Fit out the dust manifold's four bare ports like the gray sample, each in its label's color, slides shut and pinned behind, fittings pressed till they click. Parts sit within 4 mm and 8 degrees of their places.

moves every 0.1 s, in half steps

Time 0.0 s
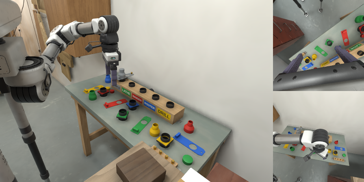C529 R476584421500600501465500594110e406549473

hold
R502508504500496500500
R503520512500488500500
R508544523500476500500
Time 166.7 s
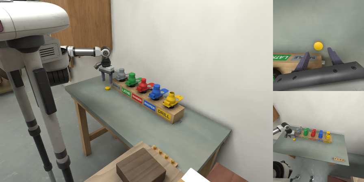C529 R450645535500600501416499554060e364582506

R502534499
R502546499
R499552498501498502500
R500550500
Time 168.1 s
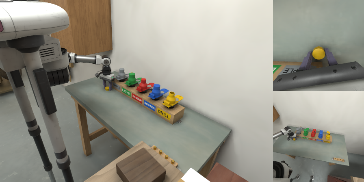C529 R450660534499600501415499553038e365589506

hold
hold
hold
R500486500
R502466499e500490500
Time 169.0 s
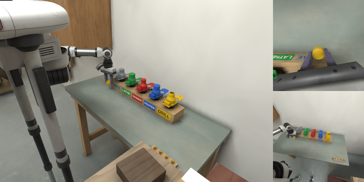C529 R456642530500600501415499553037e368581508

R593392434
R606394423
R611406421
R611422421
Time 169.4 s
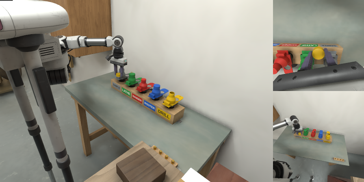C529 R478620515500600501415499553037e387568514

R609450422
R609476422
R610494424
R612500423
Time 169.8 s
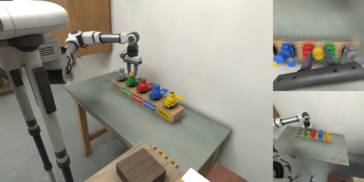C529 R501613498500600501415499553037e413562516

R611500421
R609500422500500500500
R609502422
R611506421
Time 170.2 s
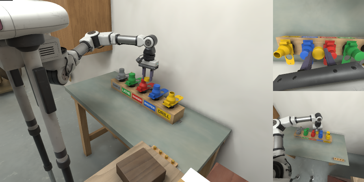C529 R525613481499600501415498553037e441561510

R612506423
R608508424
R598508431
R585508441
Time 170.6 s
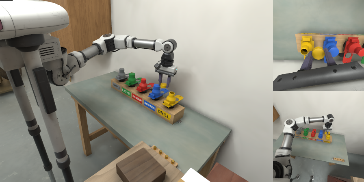C529 R548614464499600501415498553037e465562497

R561506461
R538506476
R518506492
R505504498499500498500
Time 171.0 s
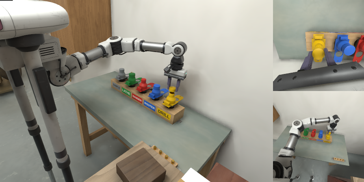C529 R557616458499600501415499553037e474563490

hold
hold
hold
R499512503
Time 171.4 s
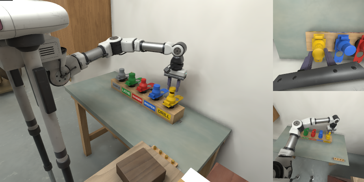C529 R557616458500600501415499553037e473563490

R499524503
R499526503
R500522500
R500522500
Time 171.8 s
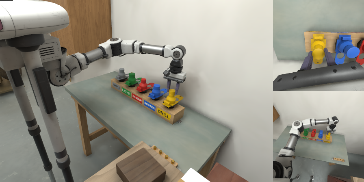C529 R557621458500600501415500553037e473566491

R500524500
R500524500
R500524500
R500530500500500500500
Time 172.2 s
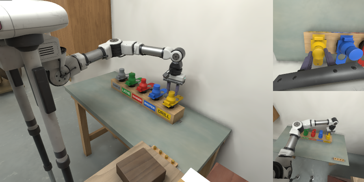C529 R557623458501600501415500553037e473567491

R501534502
hold
hold
R501518502
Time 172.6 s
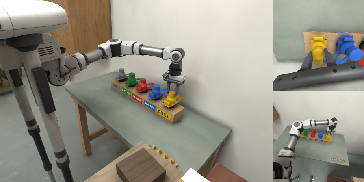C529 R557623458501600501415500553037e473567491

R500504500500500500500
R498498501
R500496500
hold
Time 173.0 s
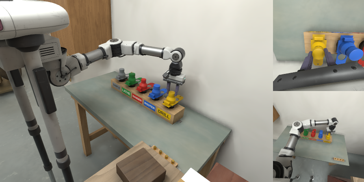C529 R557623458501600501415500553037e473567491

hold
R500496500500500500510
R500496500500500500508
hold
hold
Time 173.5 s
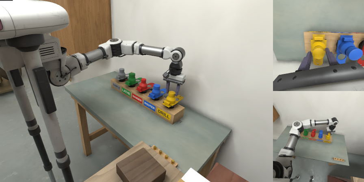C529 R557623458501600501415500553045e473566491

hold
hold
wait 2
R500484500
R499468498
